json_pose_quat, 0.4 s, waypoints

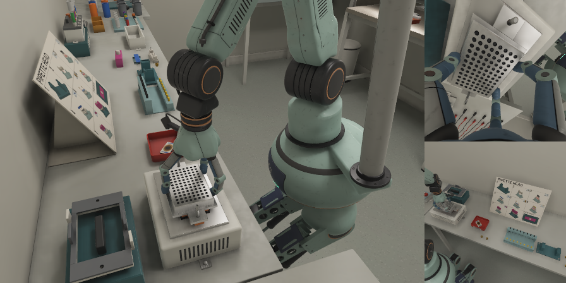R 298 207 112, 1 0 -100, -98 -17 -1, 86, tips 0 -72 145, 34 23 146, -34 22 146. Base. Camera 343 715 587, -12 -80 -59, -99 15 0
{"arm": {"position": [0.298, 0.207, 0.112], "rotation": [0.003, -0.766, 0.643, -0.004], "gripper": 0.086, "thumb": [0.000, -0.072, 0.145], "index": [0.034, 0.023, 0.146], "middle": [-0.034, 0.022, 0.146]}, "base": [0.000, 0.000, 0.000]}

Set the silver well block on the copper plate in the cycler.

{"arm": {"position": [0.298, 0.207, 0.113], "rotation": [0.005, -0.766, 0.643, -0.006], "gripper": 0.122, "thumb": [0.000, -0.077, 0.146], "index": [0.056, 0.035, 0.146], "middle": [-0.056, 0.035, 0.146]}}
